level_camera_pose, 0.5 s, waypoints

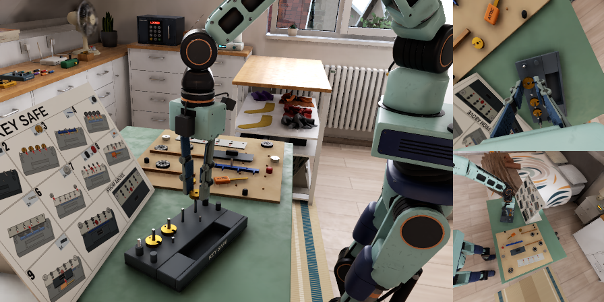R -45 384 694, 0 100 0, 85 0 -52, 28. Base. Camera 476, 2 40 92, 100 -5 0
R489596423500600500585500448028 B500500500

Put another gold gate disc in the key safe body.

R488599424500600500586500448019
